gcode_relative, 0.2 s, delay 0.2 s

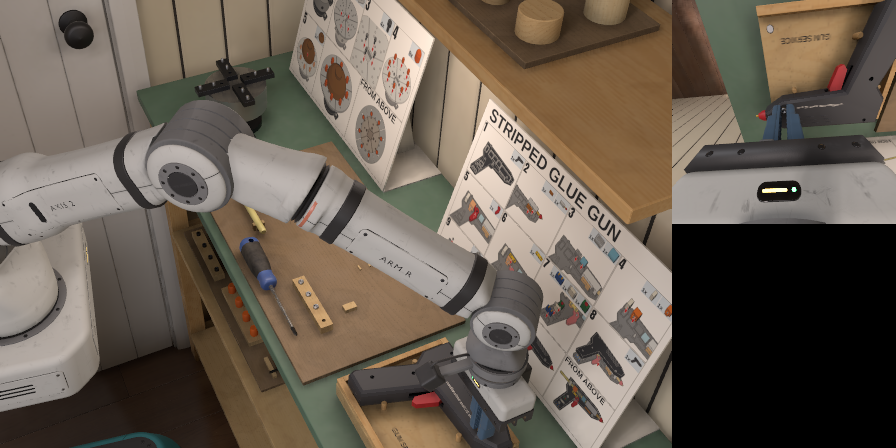R 640 -385 78, 0 0 -100, -16 99 0, 7. Base. Camera 290 -936 1035, 20 69 -69, 96 -27 0

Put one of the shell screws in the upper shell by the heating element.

G91 G1 X-0.1 Y-0.3 Z0.1 A0.0 B0.0 C-23.2 S0.0
